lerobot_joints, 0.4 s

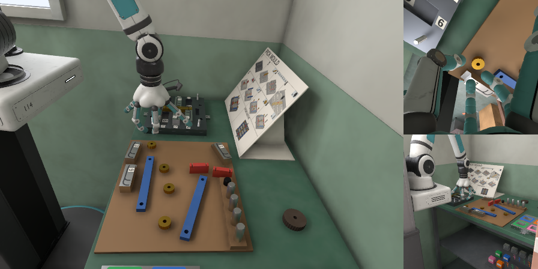R joints -18 20 133 2 27 117, 416 123 79, -1 1 -100, -18 -98 -1, 37, tips 0 -26 146, 113 -36 129, 16 21 147, -16 21 147, -113 -37 129. Torso joints 707. Base. Camera 601 -517 502, -3 83 -56, 99 9 8
{"j1.pos": -18.5, "j2.pos": 19.9, "j3.pos": 133.0, "j4.pos": 1.5, "j5.pos": 27.2, "j6.pos": 117.3, "grip.pos": 23, "thumb_x.pos": 0.0, "thumb_y.pos": -26.2, "thumb_z.pos": 146.4, "index_x.pos": 112.7, "index_y.pos": -36.5, "index_z.pos": 129.2, "middle_x.pos": 15.7, "middle_y.pos": 21.3, "middle_z.pos": 146.7, "ring_x.pos": -15.5, "ring_y.pos": 21.3, "ring_z.pos": 146.7, "little_x.pos": -112.7, "little_y.pos": -36.8, "little_z.pos": 129.2, "t1.pos": 707.4, "forward.pos": 0.0, "left.pos": 0.0, "turn_left.pos": 0.0}

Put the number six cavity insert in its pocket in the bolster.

{"j1.pos": -3.5, "j2.pos": 16.5, "j3.pos": 138.7, "j4.pos": 0.0, "j5.pos": 25.1, "j6.pos": 142.3, "grip.pos": 23, "thumb_x.pos": 0.0, "thumb_y.pos": -26.1, "thumb_z.pos": 146.4, "index_x.pos": 112.9, "index_y.pos": -36.6, "index_z.pos": 129.7, "middle_x.pos": 15.8, "middle_y.pos": 21.2, "middle_z.pos": 146.7, "ring_x.pos": -15.4, "ring_y.pos": 21.2, "ring_z.pos": 146.7, "little_x.pos": -113.4, "little_y.pos": -37.0, "little_z.pos": 128.7, "t1.pos": 707.4, "forward.pos": -0.2, "left.pos": 0.0, "turn_left.pos": 0.0}
